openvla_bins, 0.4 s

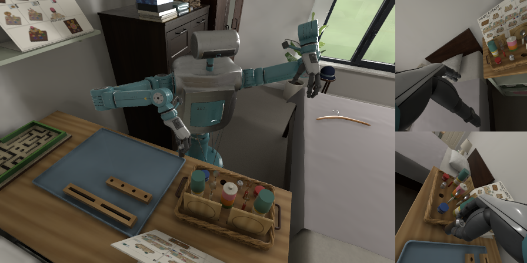R -65 63 815, -5 75 66, 65 52 -55, 20, tips 16 29 124, 21 64 125, 4 65 125. L 442 -185 822, -4 75 66, -23 -65 72, 96, tips 15 12 123, 21 -106 124, 4 -106 125. Base. Camera 778, 4 -75 -66

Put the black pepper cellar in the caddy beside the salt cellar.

199 144 110 128 138 135 14 128 128 128 128 129 128 128 128 128 128 128 128 128 128 128 255 128 128 128 128 128 128 128 128 128 128 128 128
